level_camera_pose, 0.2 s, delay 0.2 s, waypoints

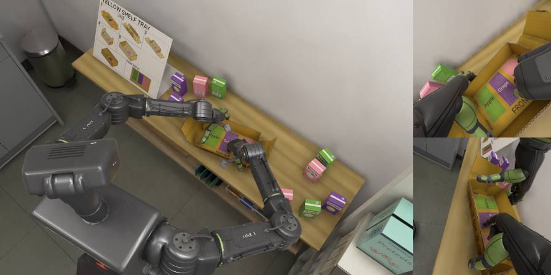R 93 1296 593, 5 99 -9, -42 11 90, 58, tips 16 -1 124, 14 101 125, 6 43 74, -10 40 66, -21 39 59. L 15 1254 700, -14 97 -18, -58 -22 -78, 96, tips 15 36 106, 20 -131 106, 4 -130 108, -12 -131 105, -30 -124 85. Base. Camera 2116, -1 88 47, 100 1 0
R523824398505599491458511590058t500500500i500500500m500500500r500500500l500500500 L504814425486597482442478422096t500500500i500500500m500500500r500500500l500500500 B500500500

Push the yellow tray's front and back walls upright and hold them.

R524827397506599487454515587024t500523500i502473502m500500497r500500497l501500497 L503817422498600499442498418096t500495505i501501501m500505505r500505504l502505506
